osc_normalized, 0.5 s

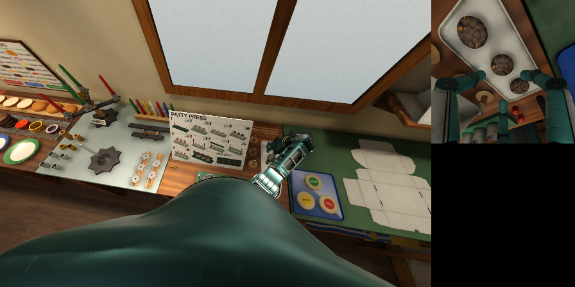R 494 -245 56, -11 8 -99, -91 -41 6, 72, tips 0 -44 152, 38 22 152, -38 22 152. Base. Camera 97 11 797, 50 9 -86, 17 -99 0

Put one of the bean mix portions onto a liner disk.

[0.014, -0.006, -0.011, 0.002, 0.004, -0.016, 0.03, 0.000, 0.000, 0.000, 0.000, 0.000, 0.000, 0.000, 0.000, 0.000, 0.000, 0.000, 0.000]
